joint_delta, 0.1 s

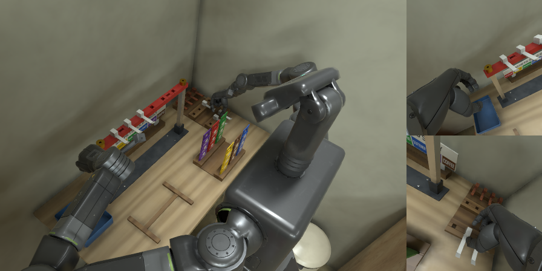R joints 64 70 -103 64 128 -26 -28, 449 -527 73, -11 18 -98, 99 1 -11, 19, tips 15 24 124, 15 70 126, 6 44 74, -10 40 66, -21 39 59. L joints 83 54 -86 127 44 -71 83, 459 146 323, 14 -17 -98, -99 -1 -14, 31, tips 15 -23 125, 24 -70 125, 6 -70 125, -10 -40 66, -22 -39 59. Torso joints 375. Base. Camera -45 472 1127, 32 -59 -74, -80 -59 11

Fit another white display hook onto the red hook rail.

R473486521476529499469499t500500500i500500500m500500500l500500500 Lt500500500i500500500m500500500r500499500l500500500 B500500500
